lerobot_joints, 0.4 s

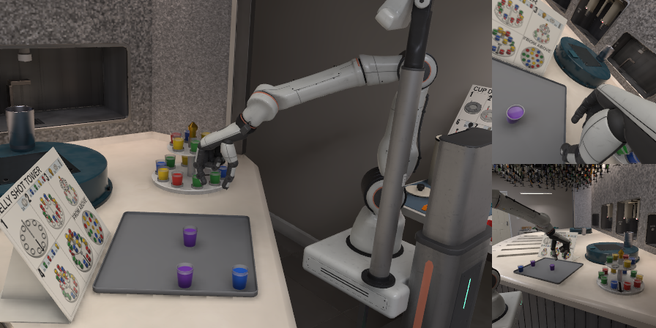R joints -41 -11 125 -25 36 15, 440 322 153, 0 0 -100, 88 47 1, 30, tips 21 31 176, 22 102 178, 9 62 105, -14 58 94, -30 56 85. Torso joints 455. Camera -687 1247 719, 69 -64 -33, -66 -74 6
{"j1.pos": -41.4, "j2.pos": -11.4, "j3.pos": 124.6, "j4.pos": -24.9, "j5.pos": 36.1, "j6.pos": 14.9, "grip.pos": 22, "thumb_x.pos": 21.0, "thumb_y.pos": 31.1, "thumb_z.pos": 176.2, "index_x.pos": 21.7, "index_y.pos": 102.2, "index_z.pos": 178.1, "middle_x.pos": 9.1, "middle_y.pos": 62.1, "middle_z.pos": 105.2, "ring_x.pos": -14.2, "ring_y.pos": 57.6, "ring_z.pos": 93.7, "little_x.pos": -30.3, "little_y.pos": 55.6, "little_z.pos": 84.7, "t1.pos": 454.5}

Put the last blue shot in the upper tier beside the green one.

{"j1.pos": -59.4, "j2.pos": -11.7, "j3.pos": 126.6, "j4.pos": -50.7, "j5.pos": 50.6, "j6.pos": 53.6, "grip.pos": 22, "thumb_x.pos": 21.1, "thumb_y.pos": 31.2, "thumb_z.pos": 176.2, "index_x.pos": 21.6, "index_y.pos": 101.5, "index_z.pos": 178.0, "middle_x.pos": 9.1, "middle_y.pos": 62.3, "middle_z.pos": 104.9, "ring_x.pos": -14.3, "ring_y.pos": 57.7, "ring_z.pos": 93.0, "little_x.pos": -29.9, "little_y.pos": 55.7, "little_z.pos": 84.6, "t1.pos": 454.5}
